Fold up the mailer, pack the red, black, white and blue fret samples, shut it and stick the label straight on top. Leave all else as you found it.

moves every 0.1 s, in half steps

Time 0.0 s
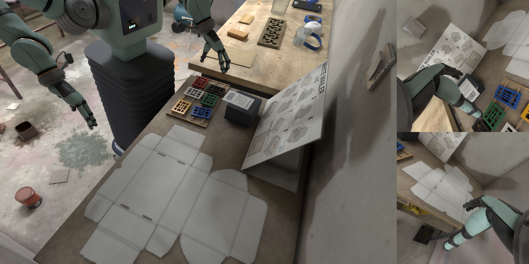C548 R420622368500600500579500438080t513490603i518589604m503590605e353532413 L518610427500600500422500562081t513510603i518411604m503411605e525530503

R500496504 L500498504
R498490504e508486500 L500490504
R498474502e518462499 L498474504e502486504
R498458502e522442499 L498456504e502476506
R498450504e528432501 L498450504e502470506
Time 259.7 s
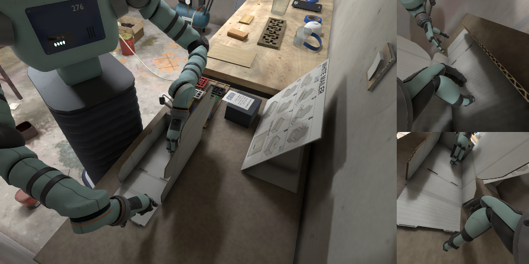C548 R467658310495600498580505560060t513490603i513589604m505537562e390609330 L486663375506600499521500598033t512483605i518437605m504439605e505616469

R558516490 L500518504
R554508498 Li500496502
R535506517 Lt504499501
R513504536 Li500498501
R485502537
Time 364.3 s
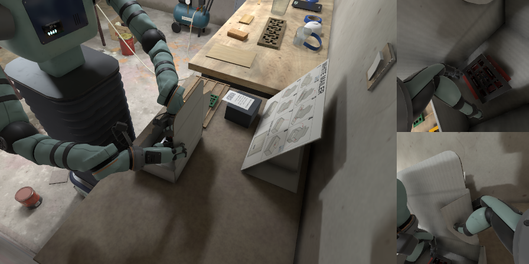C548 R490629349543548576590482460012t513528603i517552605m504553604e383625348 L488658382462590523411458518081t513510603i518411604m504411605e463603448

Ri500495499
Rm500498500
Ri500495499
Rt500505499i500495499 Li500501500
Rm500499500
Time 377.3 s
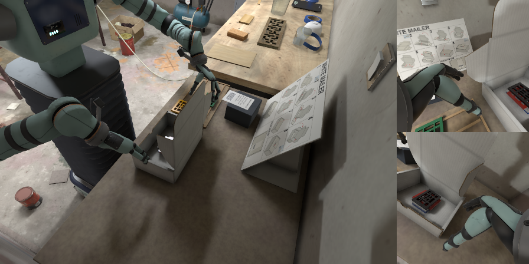C548 R457638348509595529592504460080t513490603i518589604m503589605e361616331 L509633411478581445409502541078t513506605i518415606m503415605e471614512

R510512546471498521500 L552490488470502507500
R518510551473502523500e579500521 L552492488470502507500
R528508557477506525500 L552492488470500507500
R540508559481508529500 L550490488470500507500
R546508550487508531500 L548492486472500507500
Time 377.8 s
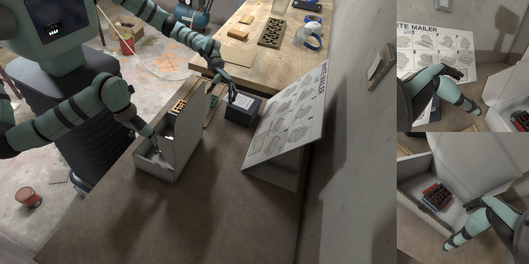C548 R463642361486599507588515455080t513490603i518589604m503589605e384615337 L524630407471561426409507541078t513506605i518415606m503415605e472613508

R545508528497510532500 L542492486478500505500
R542512506507510532500 L529492485482500505500
R540514492511510532500 L511490478
R536516489511510528500 L497490474500500500500
R528524491507506518500 L493492484
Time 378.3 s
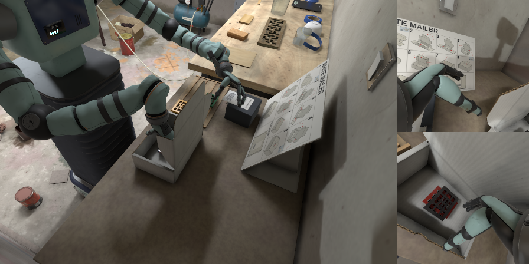C548 R475647363456589515573545449080t513490603i518589604m503589605e405607348 L531628401469550419409508541078t513506605i518415606m503415605e473613500

R522534493502502508500 L496494496
R516538493
R512536492
R506530494
R500522498
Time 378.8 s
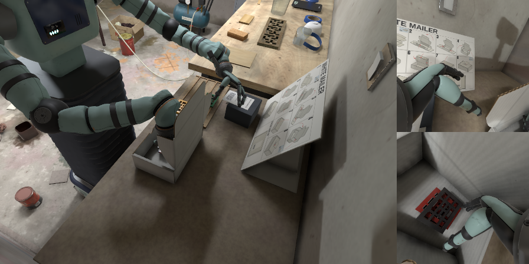C548 R479656362454587515572547448080t513489603i518589604m503589605e409607353 L531628401469550419409508540078t513506605i518415606m503415605e473613500

R498518498
R498516498
R496518500502502500500
R496524500i501502499m501502500
R496526498502500504500m501503500
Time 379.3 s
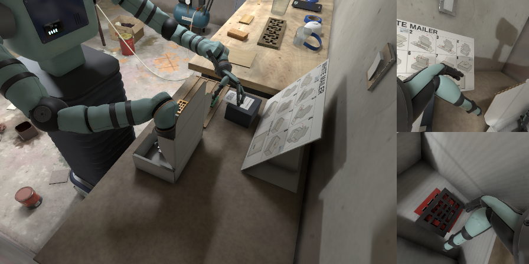C548 R480658362457589514573543447080t513489603i516586605m502586606e409608353 L530627401469550419409509540078t513506605i518415606m503415605e473613499

Ri502504499
R492524498m502506499
Ri503506498m503507499
hold
Ri504507497m503508499
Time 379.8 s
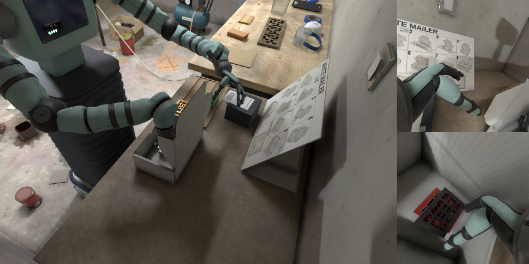C548 R480659362458590513574542447080t513489603i517585605m503586605e408608353 L530628401469550419409509540078t513506605i518415606m503415605e473613499

Ri504508497m503509499 L504500496
Ri504509497 L506502494
Ri504510496m503510499
Ri504510496
Ri504511496m503511498
L504500496
Ri504512495m503512498
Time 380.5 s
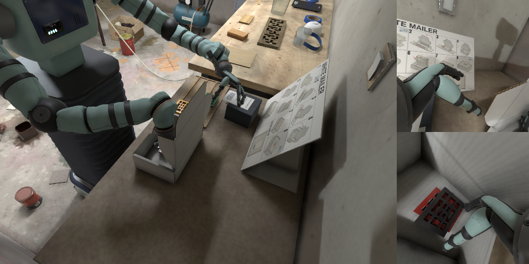C548 R480658362458590513573542447080t513489603i517587605m504587605e408608353 L531628401469550419409509540078t513506605i518415606m503415605e474613498

L506502494t500498500i500501500m500504500
R498520498i504512495m502512498 L510502488t500496500i500502500m500506501
L511502480i500503500
R498520498m502512498 L501502476t500497499i500503499m500505500
Ri504512495 L489502476t500497500i500503500m500504500
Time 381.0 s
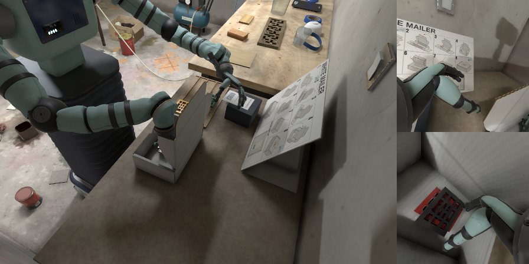C548 R480658362458590513573542447080t513489603i518587605m504588605e409608353 L531628398469550419409509540070t513502605i518418606m503421606e474613496

Rm502513498 L479500483t500496500i500504500m500504500
Ri504513494 L468502495t500495500i500505500m500505500
L452504508498498494500m500505500
L440502512496500488500t500496500i500504500m500505500
R496520498m502514498 L442504508496502492500t500496500i500504500m500505500
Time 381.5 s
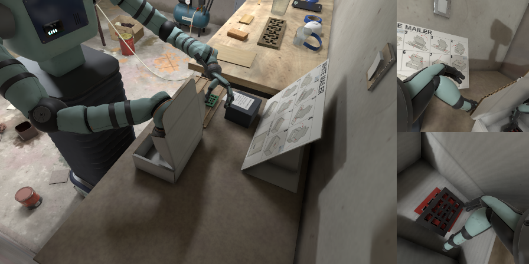C548 R480658362458590513573543447080t513489603i518591604m503588605e409608353 L520628398472550418409514539056t512495605i517425605m504428606e469618503

Rm502514497 L450506496t500496500i500504500m500505500
Ri503508496 L455506486t501496500i500504500m500505500
Rm503515497 L459504480t501496500i500504500m500505500
Ri502506497 L465504473t502497500i500504500m500506500
Ri502505497 L471504467t502497500i500505500m500506500
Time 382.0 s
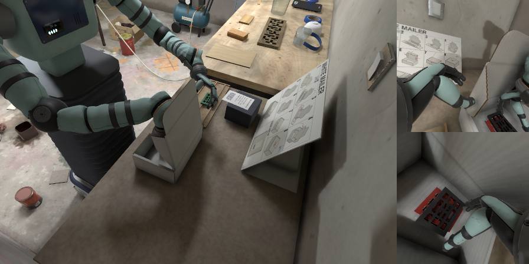C548 R480658362458590513573543447080t513489603i519593603m503588605e409608353 L507629396472550418410515540040t511486604i517431605m504436606e463624504

Ri502504498m503515497 L479502465t502497500i500505500m500506500
Rm503516497 L485502465t502497501i500505500m500506500
Ri501503499 L491500466t502497501i500505500m500506500
L495500468t502497501i500505500m500501500
Ri501502499m503517496 L497500468t502494500i500506500
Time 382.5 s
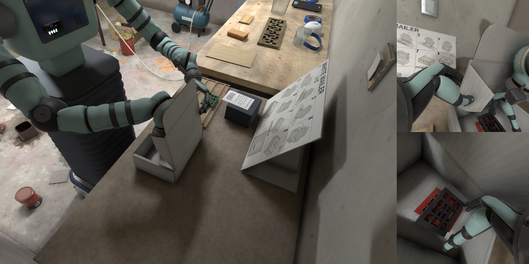C548 R480658362458590513573543447080t513489603i519593603m503588606e409608353 L503630389472550418410515540029t511482605i517439606m503442606e461627497

L501500472t502494500i500506500
Ri501500500m503517496 L505500474t502500500i500506500
Ri500499500 L507500478t501499500i500502500m500501500
Ri500498501m503518496 L507500484t502493498i500504499m500503499
L507500486t502491498m500503499
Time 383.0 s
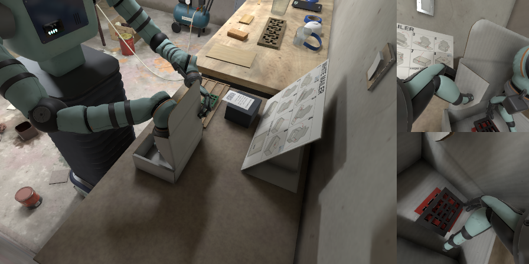C548 R480658362458590513573542447080t513489603i519593602m503588606e409608353 L503629384472549418410515540022t512478605i517444606m504443606e461626493

Ri500497501m503518495 L508500488t501491498i500505499m500504499
Ri500496501 L506500490
Rm504519495 Lt501493498i500506498m500503499
Ri500495502 L506500494t501492498i500507498
Ri499494502m504520494 Lt501491498m500503499
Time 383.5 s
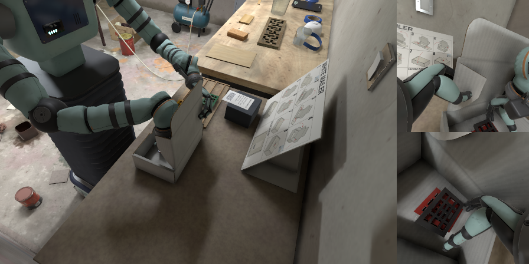C548 R480658362458590513573542447080t513489603i519593603m503588606e409608353 L504629382472550418410515540013t512472603i517448605m504447604e462625491

L506500496
Ri499493502 L506500496t500495499i500504499m500501500
Ri499491503 L506498496i500504499m500501500
Ri499489503m504521494 Lt499496499i500504499
Ri498487504 L504500496m500501500
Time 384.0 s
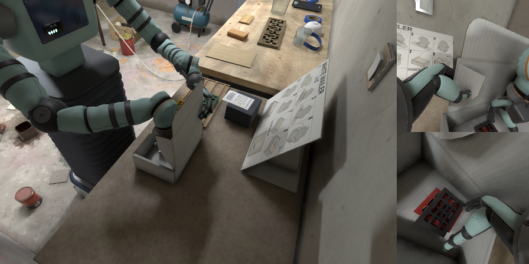C548 R480658362458590513573542447080t513489603i519592603m503588606e409608353 L505629382472550418410515540008t512470603i517450604m504449604e463625491

R494520498i498486504m504521493 Li500504499m500501500
Ri499489502m504522493 Lt500495498
Ri501504499 Li500504499m500501500
Ri501509498m503521494
Ri501510498 L504500498
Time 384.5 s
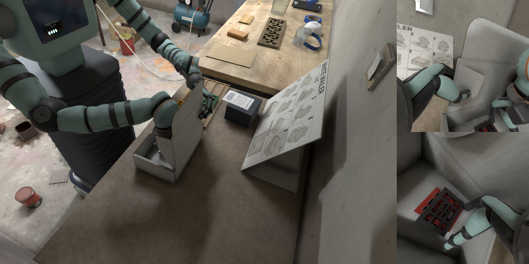C548 R480658362458590513573543447080t513490603i517584606m504589605e409608353 L505629382472550418410515540006t512469603i517450604m504450604e463625491

Ri500506499
Ri500506498m503521494 Lt499496499
Ri501506498m503521494
Ri501505498 Li500504499
Rm503522494 Lm500501500
hold
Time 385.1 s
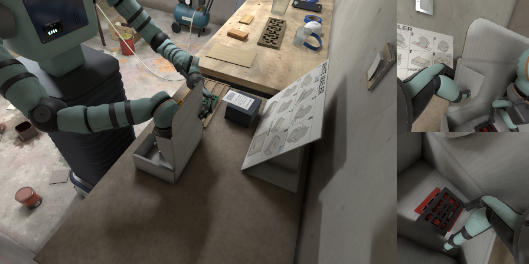C548 R480658362457589513573543447080t513489603i518588605m504589605e409608353 L505629382472550418410515540005t512469603i518451604m504451604e463625491

Rm502522494
Lt500495499i500504499
hold
Ri500504498 Lm500501500
Rm502521494 Li500505499
Lm500502500
Ri501504498m502521495 L504502498t500493498i499507498
Lt500490497i499508497m500503499
Ri501505498 Lt500489496
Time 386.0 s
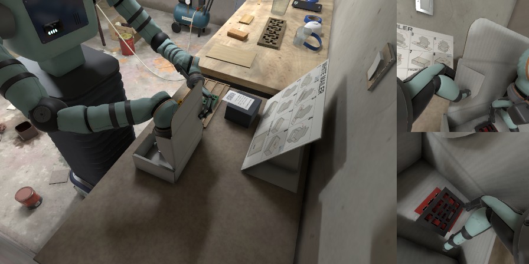C548 R480658362457590513573543447080t513489603i518588604m503589605e409608353 L505629382472549418410515540004t512468604i518452605m504452604e463625491

Ri500502499 Lt500488496i500509497m500504499
Ri500499500m502517496 Lt500489496
Rt500506501i499492501m500499500 Lt500495498i500504498m500502499
Rt500511501i500489500m500489500 L502502496t500501500i499500500m500499500
Rt500512501i500491500m500488501 Li499499500m500498500
Rt500513500m500488500 Lt500501500i500498500m500498500
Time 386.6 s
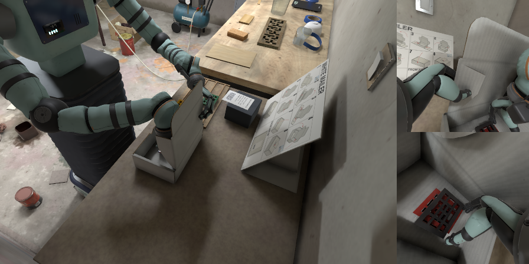C548 R481659361458590514573543447069t513499605i517581605m503580605e409608353 L506629382472550418410515540006t513469604i517451605m503451605e463625491

Rt500512500i501489500m500488500 Lt500502500i500498500m500497500
Rt500503500i501492501m500493500 Lt500503500i500497500m500496500
Rt500511500i501489501m500496500 Lt500510500i500490500m500491500
Rt501525496i500481499m500492499 Lt500518500i500483499m500486500
Rt503539488i500474495m500488497 Lt500522499i500481499m500485501
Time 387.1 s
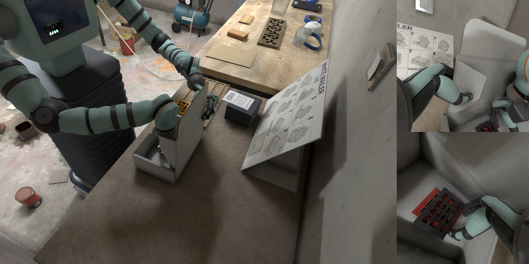C548 R480660361456589515573544448039t513516604i517567605m503568605e409608353 L506630382472550418410515540026t512480604i518440605m503442605e463625491

Rt503535486i500474493m501484496 Lt501519499i500490500
Rt499482503i501509501m500503501 Lt501514498i500498500
hold
Rt498472507i500516503 Lt500502500
Lt500498501
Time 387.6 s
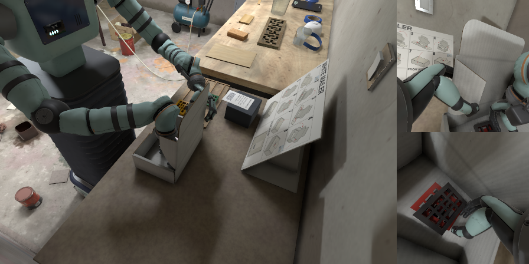C548 R479661362455588516572546448035t513516604i518561605m503565605e409608354 L506630382472550418410515540056t513500603i517431605m503432606e462625491

Ri500507501m500502500 Lt500495501
Ri500507501m500501500 Lt501494501
Ri500508501 Lt501494500
Ri500509501 Lt500494500
Ri500510501 Lt500494500
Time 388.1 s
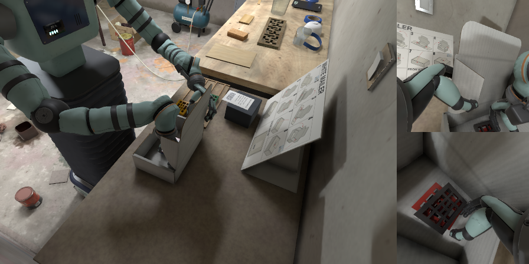C548 R479661362455588516572546448040t512512604i517562605m503567605e409608354 L506630382472550418410515540050t513494604i517431605m503432606e463625491

hold
Ri501511500 L502498498502500504500t499496501
Ri501511500 L508496498504498510500
R498492498i501512500 L506498502504498510500t499497501
R500474496 L498498508502500506500
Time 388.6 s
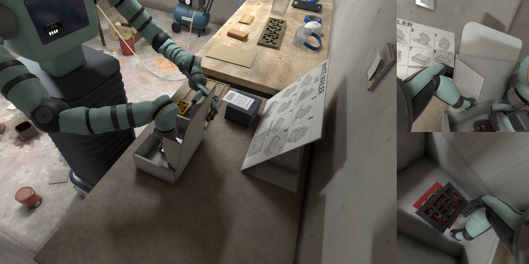C548 R479660362455588516572546448041t512512604i518565605m503567605e409608354 L507629382470550419409510540046t513490605i517431605m503432606e464624490

R496458498 L497498514t500498500
R488446504500498500500i500497500 L497498520
R476440511500498496500i500493500 L501496526
R469436515498496490500i500493500 L507496532t500501500
R467440517495494480500 L511496534t500502500
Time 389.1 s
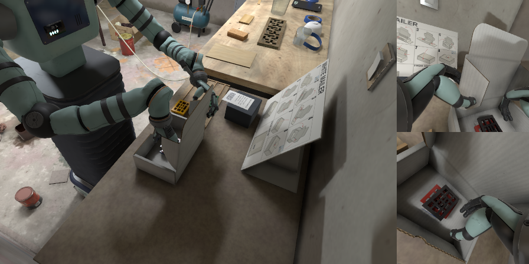C548 R477648363457589515574544449043t512512604i518570605m503567605e405607348 L508630387469550419409508540044t513488605i517431605m503432606e464624496

R469448521495490472500 L513496536
R469454521495488468500 L515498537
R469456521495488466500 L518498539
R479446521495488466500 L505498534504506496500
R495428518493486468500 L485498525512516490500
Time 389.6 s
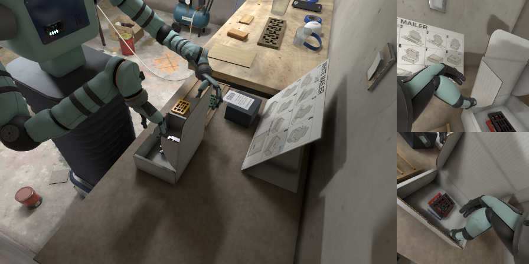C548 R470633368487599505589514456042t512512604i518567605m503567605e394612341 L512630398468551420409509542046t512489605i517431605m503432606e466621505

R513412514491486472500 L473500521515524485500
R524402509491486474500 L469502521517526485500
R532398507491486478500 L467502521519528483500
R534400503493488480500 L465502521519530483500
R536404499495490482500 L465502521519530483500
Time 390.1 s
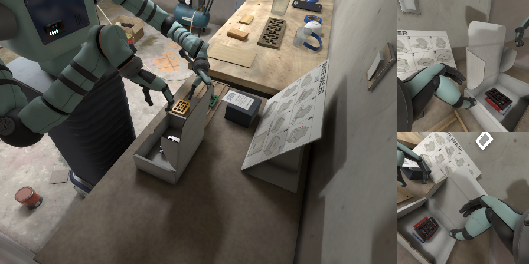C548 R477609370508600497594491467042t512512604i518567605m503567605e400602339 L505631403461567437422513561046t512489605i517431605m503431606e471614511

R540406494495492486500 L463500521519530483500
R542418492496494490500 L463500521519528483500
R544430488498496492500 L463502521519528483500
R546454486500498492500 L467504515515530481500
R545482482 L472504511509530480500e504498496
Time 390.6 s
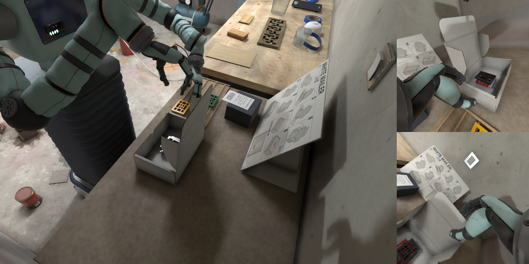C548 R491587368519598495594480473042t512512604i518567605m503567605e410590340 L494633410460584463446512584046t512489605i517431605m503431606e474608515

R531498485 L480508505501528478500
R512500492 L488510496495526476500
L492510494491526474500
L492510492487526474500
L494512492487526476500
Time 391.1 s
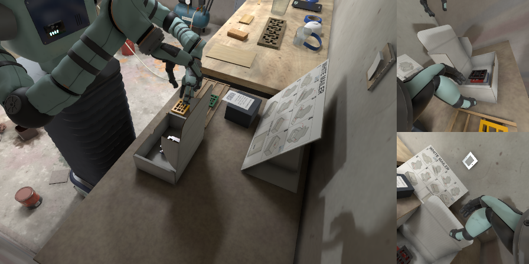C548 R495587365520598495594479473042t512512604i518567605m503567605e411589341 L492637410472590467474526593046t512489605i517431605m503431606e472612514

L494514494489526476500
L494512494487526474500
L494510492487526474500
L494512492489524476500
L494514494487524476500
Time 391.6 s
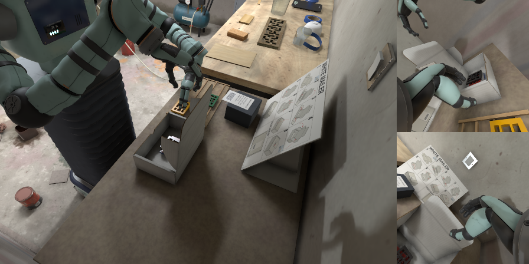C548 R495587365520598495594479473042t512512604i518567605m503567605e411589341 L491641408483591462502539592046t513489605i517431605m503431606e469617511

L494518496489522478500
L496526496493516484500
L496528498496508492500
L498524500
L498520500
